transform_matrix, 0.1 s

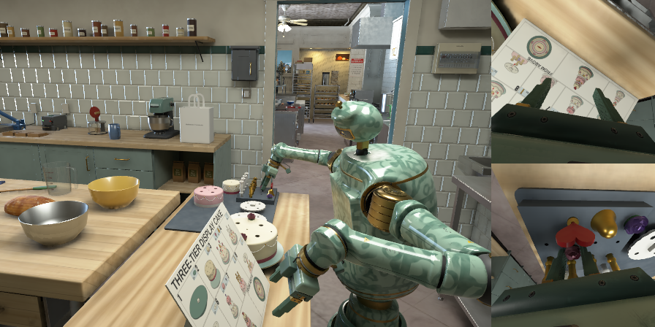R 393 -608 59, 39 4 -92, -10 100 0, 27. L 401 401 134, 51 -28 -81, -3 94 -34, 80. Base. Camera 473 1105 637, 1 -97 -26, -100 -1 1
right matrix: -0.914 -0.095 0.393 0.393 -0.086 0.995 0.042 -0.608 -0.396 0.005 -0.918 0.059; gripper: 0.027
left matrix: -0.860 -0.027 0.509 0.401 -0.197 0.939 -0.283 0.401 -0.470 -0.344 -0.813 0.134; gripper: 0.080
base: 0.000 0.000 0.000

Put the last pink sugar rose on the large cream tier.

right matrix: -0.914 -0.112 0.389 0.393 -0.103 0.994 0.046 -0.600 -0.392 0.002 -0.920 0.076; gripper: 0.001
